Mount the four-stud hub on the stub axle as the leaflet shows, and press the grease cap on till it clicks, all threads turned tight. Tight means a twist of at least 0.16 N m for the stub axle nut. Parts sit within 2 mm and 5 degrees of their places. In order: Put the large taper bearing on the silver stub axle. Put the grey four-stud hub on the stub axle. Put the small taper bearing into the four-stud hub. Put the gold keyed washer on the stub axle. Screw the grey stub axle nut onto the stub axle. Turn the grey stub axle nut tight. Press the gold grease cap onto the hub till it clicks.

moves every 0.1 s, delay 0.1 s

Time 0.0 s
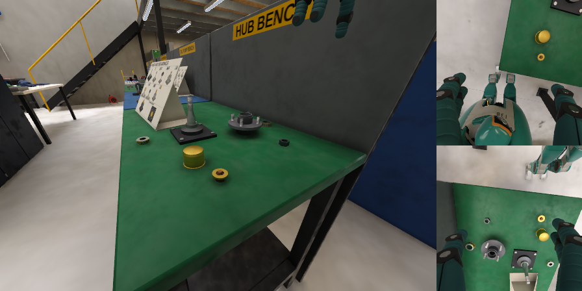C527 R542480324500600501423501437126t500425646i512574647m488574647e611428293 L470473286500600500577500563126t500575645i512426647m488426647e423426230

hold
B500500505
B500500517
B500500533
B500499548
B500499559
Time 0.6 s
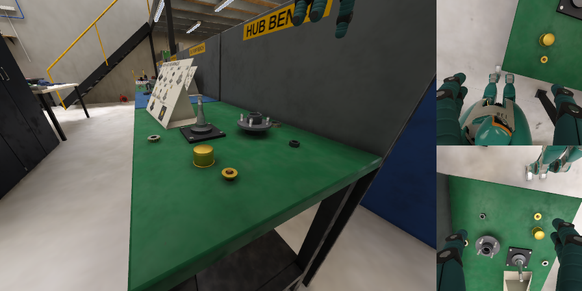C527 R538476326500600501425501434126t500425646i512574647m488574647e607424298 L467469286499600500575500566126t500575645i512426647m488426647e421423228

B500499566
B499499569
B499499566
B500500559
B500500548
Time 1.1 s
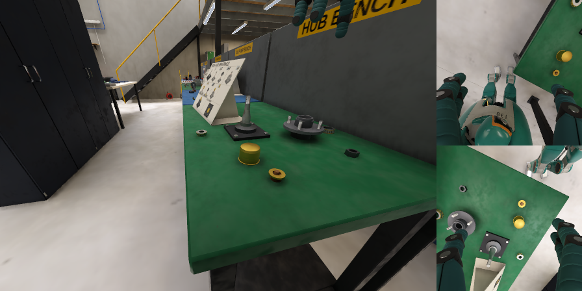C527 R542481324500600501425501434126t500425646i512574647m488574647e611428296 L471473284500600500575500566126t500575645i512426647m488426647e425427226

B500500534
B500500518
hold
hold
hold
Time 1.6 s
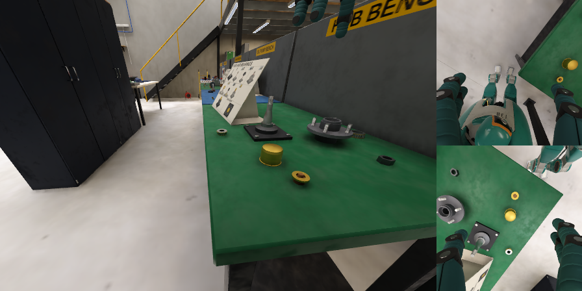C526 R544480324500600501423501437126t500425646i512574647m488574647e612428293 L472473286500600500577500563126t500575645i512426647m488426647e424427230

hold
R501500501t500501500i500499500m500499500
R505503503500501500500t500509500i500491500m500491500
R510506506500503500500t500512500i500488500m500488500
R519510512500505500500t500511499i500489499m500489499
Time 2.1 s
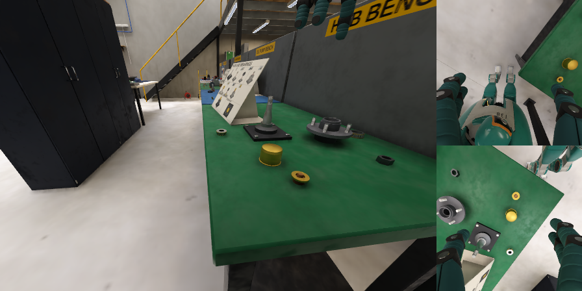C526 R546482326500600501422500438115t500433646i512565647m488565647e614430293 L472473286500600500577500564126t500575645i512426647m488426647e424427230

R527513517500508500500t500508499i500490499m500490499
R535517522500513500500t500506500i500489500m500489500
R542522526500518499500t500506500i500488500m500488500
R546524529500521499500t500506500i500488500m500487500
R547524530500524500500t500507500i500490500m500490500
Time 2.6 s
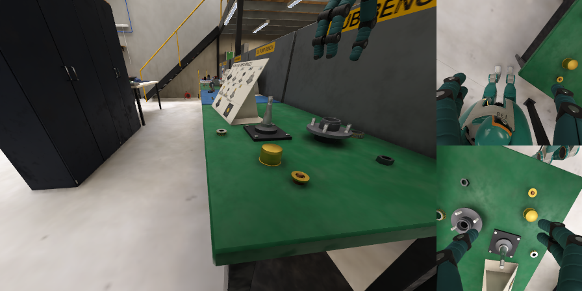C526 R566492338500600500408500461086t500445646i512548647m488548647e616424284 L472473286500600500577500564126t500575645i512426647m488426647e424427230

R547524530501527500500t500508500i500495500m500495500
R548525530501529499500t500509500i500497500m500497500
R548525529500529499500t500502500i500499500m500499500
R547524529500529499500t500504500i500492500m500492500
R546524530500530499500t500502500i500499500m500499500
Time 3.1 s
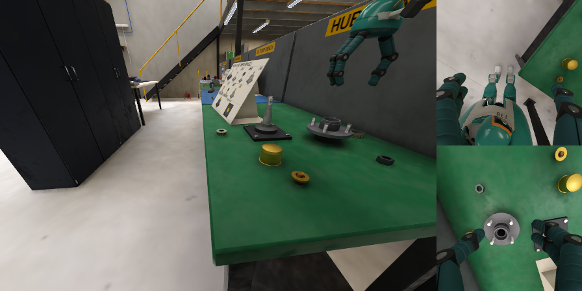C526 R589508355500600500401500514071t500453646i512541647m488541647e613430287 L468477287500600500578500563126t500575645i512426647m488426647e420430232

R546525530500529499500t500504500m500501500
R546526530501528499500
R546527529501527499500t500502500
R544530528501524500500
R542534527500522500500
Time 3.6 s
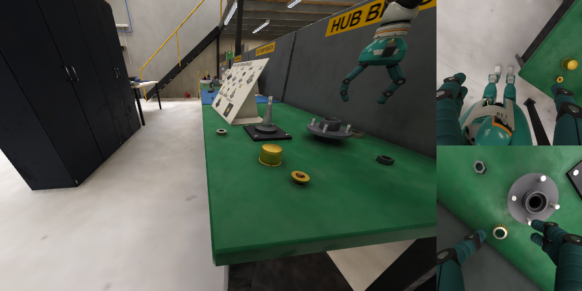C526 R614523371500600500421500562067t500457646i512541646m488541647e613445299 L468477287500600500578500563126t500575645i512426647m488426647e420430232

R533536522500518499500
R524538516501513499500
R514531510501508499500
R505522504500504500500
R500511502
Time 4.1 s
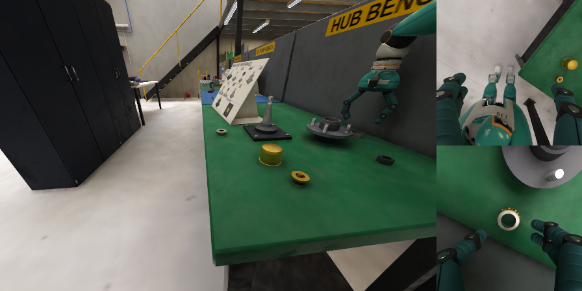C526 R626540378499600499437500577067t500457646i512541646m488541647e611463308 L468477287500600500578500563126t500575645i512426647m488426647e420430232

R500504501
hold
hold
R499504498t500505500i500495500m500495500
R499509496
R500517497501501499500t500505500i500495500m500495500
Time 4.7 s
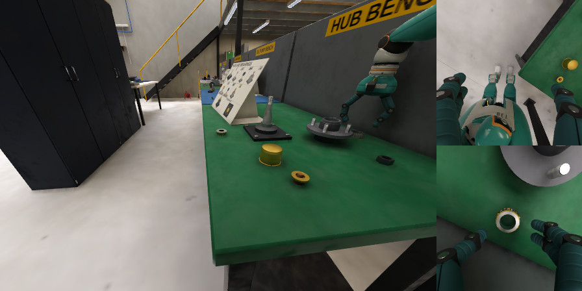C526 R626542378500600500437500577063t500459646i512539647m488539647e611464308 L468477287500600500578500563126t500575645i512426647m488426647e421430232

R500523498t500505500i500495500m500495500
R500520499500500500500t500505500i500495500m500495500
R500513500t500505500i500495500m500495500
R500506500t500505500i500495500m500495500
Rt500505500i500495500m500495500
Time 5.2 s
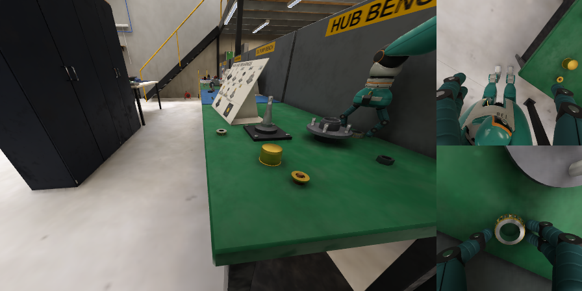C526 R626551377500600500437500578049t500467646i512532647m488532647e611468308 L468477287500600500578500563126t500575645i512426647m488426647e420430232

Rt500505500i500495500m500495500
Rt500502500i500495500m500499500
Rt500505499i500497499m500496499
Rt500514496i500491498m500490498
Rt500522493i500485496m500484496
Rt500522492i500483495m500483495
Rt500522492i500482495m500482495
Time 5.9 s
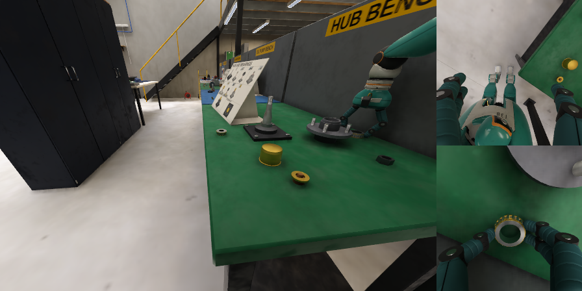C526 R626551377500600500437500578040t500472645i512528647m488529647e611468308 L468477287500600500578500563126t500575645i512426647m488426647e421430232

hold
R500499500
R500494500
R499486500
R494473501
R487462501
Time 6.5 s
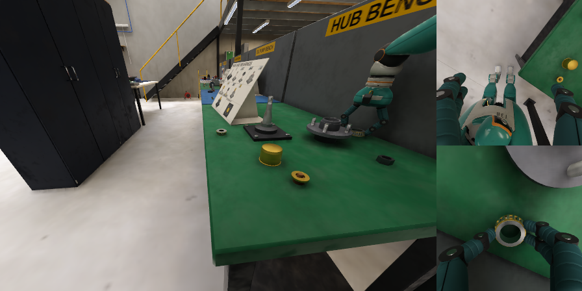C526 R626547377500600500437500578039t500472645i512528647m488529646e612464307 L468477287500600500578500563126t500575645i512426647m488426647e420430232

R475458502
R464459503
R454464504
R448470505
R444476505
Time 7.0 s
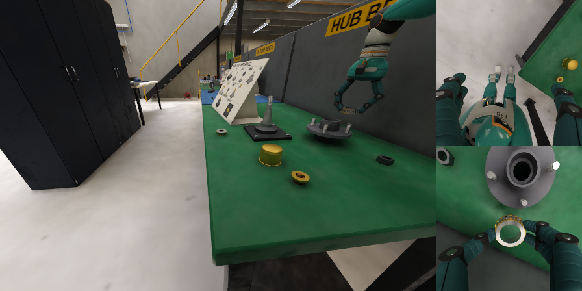C526 R607526379501600501437500578039t500472645i512528647m488529646e611454306 L468477287499600500578500563126t500575645i512426647m488426647e421430232

R443480505
R442482505
R442482506
R442483506
R441483505
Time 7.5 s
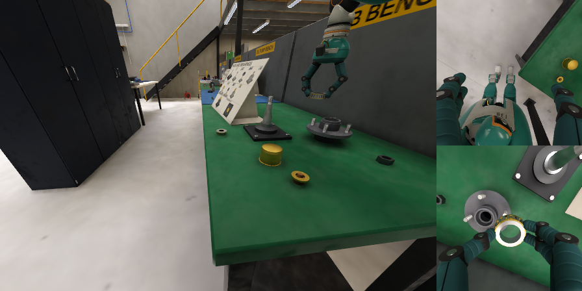C526 R576515382500600500437500578039t500472645i512528647m488529646e603461314 L468477287499600500578500563126t500575645i512426647m488426647e421430232

R442485505
R443488505
R451495504
R462501503500499500500
R477507502e485503507
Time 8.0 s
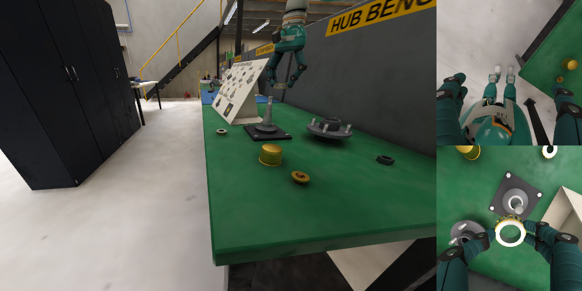C526 R548510384500600500437500578039t500472645i512528647m488529646e587467324 L468477287499600500578500563126t500575645i512426647m488426647e421430232

R489509501
R497506500
hold
hold
hold
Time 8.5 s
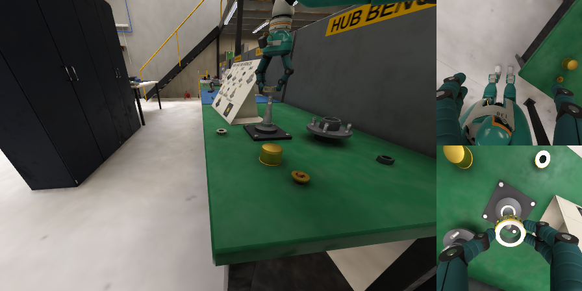C526 R543512385500600500437500578039t500472645i512528647m488529646e585467325 L468476287499600500578500563126t500575645i512426647m488426647e420430232

R502506498
R503513497
R503523497
R502531498
R500533499
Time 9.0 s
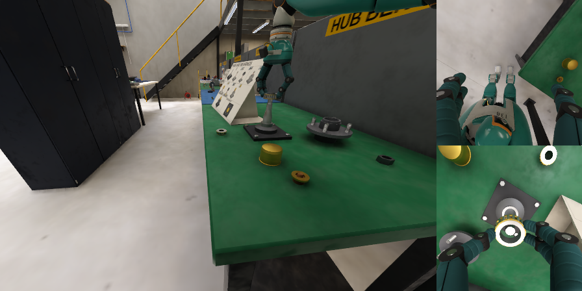C526 R544522384500600500437500578039t500472645i512528647m488529646e588470324 L468476287500600500578500563126t500575645i512426647m488426647e420430232

R499529500
R500523500
R501519500
R500518499
R500517500
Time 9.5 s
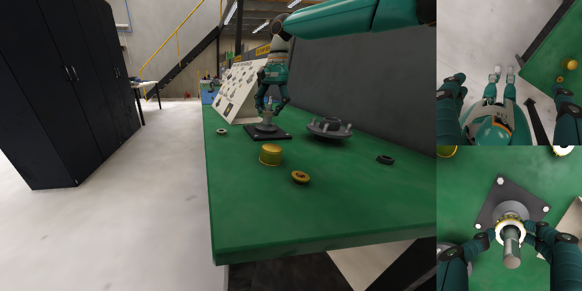C526 R544535384500600500437500577039t500472645i512528647m488529646e588475324 L468476287500600500578500563126t500575645i512426647m488426647e420430232

R500515500
R501513499
R501507499
hold
hold
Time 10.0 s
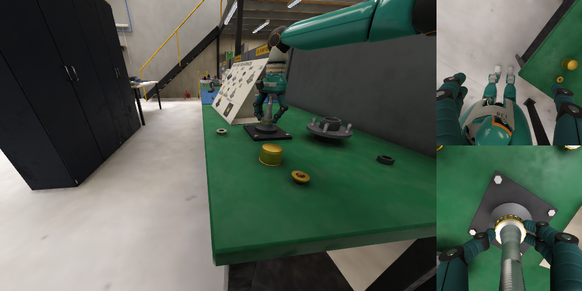C526 R546537383500600500436500577039t500472645i512528647m488529646e591474323 L472473286500600500577500564126t500575645i512426647m488426647e424426230

Rt500511498i500490498m500490498
Rt500499500i500499500m500499500
Rt500499500i500501500m500501500
Rt500498500i500503500m500503500
Rt500497500i500503500m500503500
Rt500492500i500507500m500507500
R500500500500501500500t500488500i500512500m500512500
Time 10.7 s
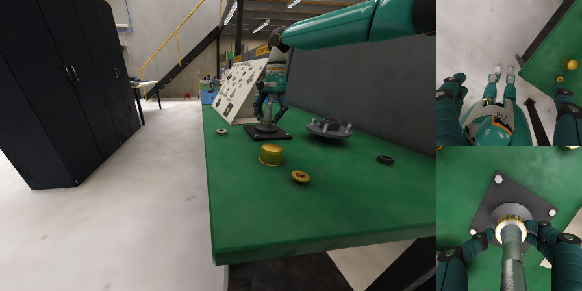C526 R547537383500600500436500577047t500468645i512533647m488533647e591474323 L472473286500600500577500564126t500575645i512426647m488426647e424427230

Ri500509500m500509500
R499500500500500500500i500505500m500504500
Rt500497500m500501500
R500494500t500490500i500509500m500509500
R500486501t500482500i500517500m500517500
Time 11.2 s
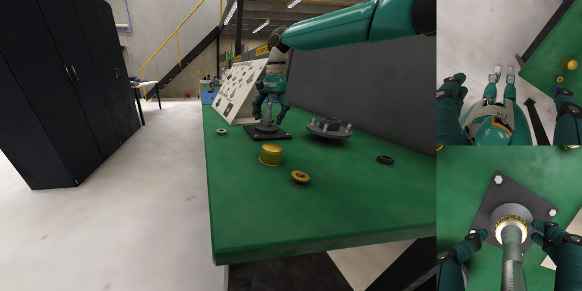C526 R544540383500600500437500578068t500457645i512542647m488542647e588477323 L468476287500600500578500563126t500575645i512426647m488426647e420430232

R500472501t500479500i500520500m500520500
R500459500t500488500
R500452500500501500500t500494499
R501453499500502501500t500498500e500479499
R509462495502504501500
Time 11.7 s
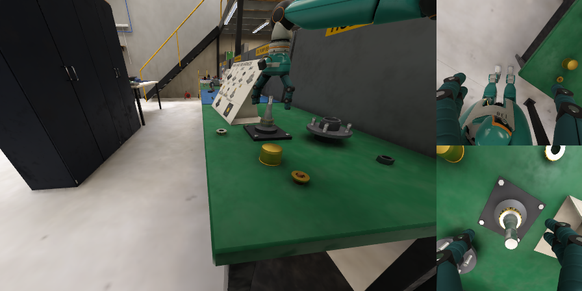C526 R544521384500600500438499578110t500436645i512563647m488563647e588469323 L468476287499600500578500563126t500575645i512426647m488426647e420430232

R518474490503506502500
R532487482505512504500
R545496475508518505500
R550503469510521505500
R549509468511523505500
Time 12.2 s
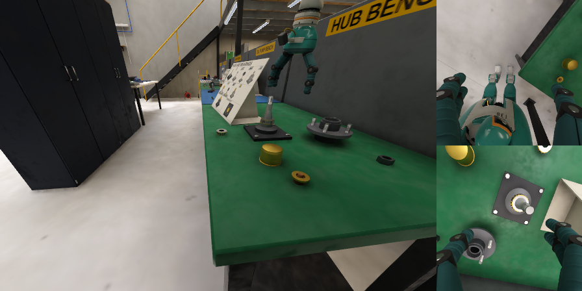C526 R563508374495599512456487589111t500435646i512564647m488563647e613447305 L472473286500600500577500564126t500575645i512426647m488426647e425427230

R549515468512524505500e516436441
R551519469513524504500
R548521474512521503500
R541523480508515501500
R527522489505509500500
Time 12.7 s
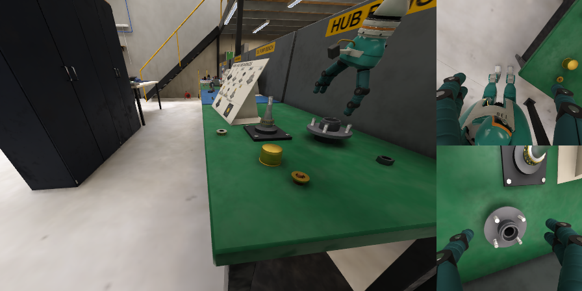C526 R589518359499594535496465593111t500435646i512564647m488563647e616422281 L472473286500600500577500564126t500575645i512426647m488426647e425427230

R513518498503505500500
R504512502
R501504502500501500500
hold
hold
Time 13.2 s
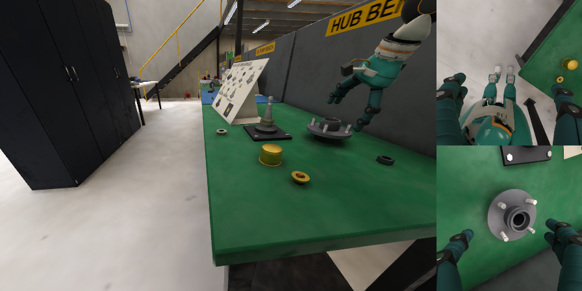C526 R592528358501592539503461592111t500435646i512564647m488563647e612426283 L468477287500600500578500563126t500575645i512426647m488426647e421430232

R499501500t500502500
R500505501t500506500i500496500m500496500
R500510503
R500518507500499500500m500496500
R500526511i500496500m500496500
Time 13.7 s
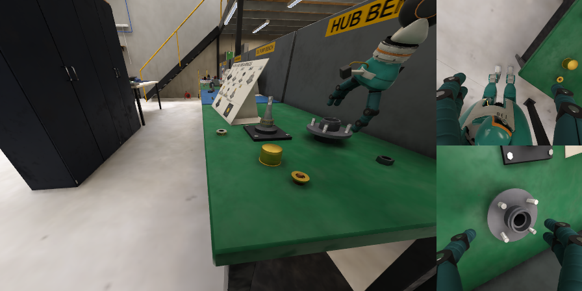C526 R594527359501592539502461592103t500440646i512560647m488560647e616425286 L472473286500600500577500564126t500575645i512426647m488426647e424427230

R501530512t500501500m500496500
R501528512t500502500i500496500m500496500
R501521509t500503500i500496500m500496500
R500513505t500503500i500496500m500496500
R500505502t500503500i500496500m500496500
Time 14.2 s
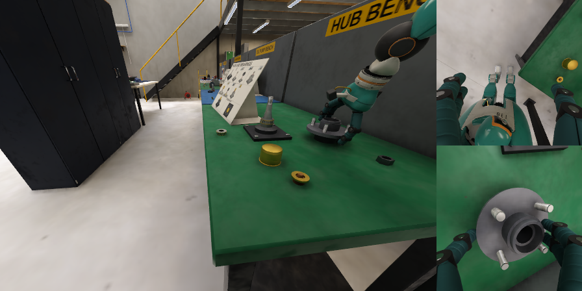C526 R592544365501592539502461592095t500443646i512555647m488555647e613439294 L468477287500600500578500563126t500575645i512426647m488426647e421430231

Rt500503500i500496500m500496500
R500500500t500503500i500496500m500496500
Rt500498500i500496500m500501500
R500500500t500508500i500494500m500493500
Rt500520500i500486500m500485500
Rt500530498i500479499m500478499
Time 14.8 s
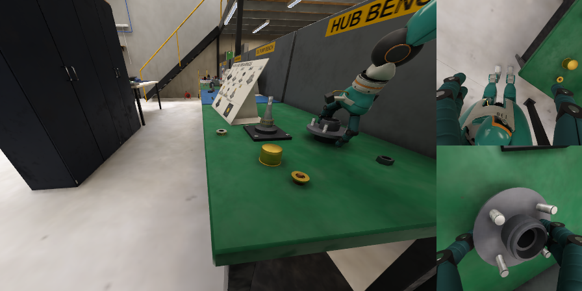C526 R592545365501592539503461592088t500446646i512551647m488551647e613439295 L468477287500600500578500563126t500575645i512426647m488426647e421430232

Rt500527498i500479499
Rt500528497i500477498m500476498
Ri500476498
hold
R500496500
R500493500
